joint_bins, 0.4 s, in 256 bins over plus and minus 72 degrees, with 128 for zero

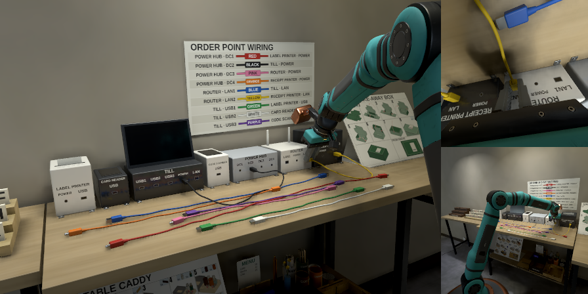R joints 21 21 88 20 43 -39, 914 -278 46, 52 5 -85, -11 99 -1, 14. Camera -98 413 330, 93 -32 -19, -34 -94 -5

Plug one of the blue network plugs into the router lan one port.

128 128 128 128 128 128 66
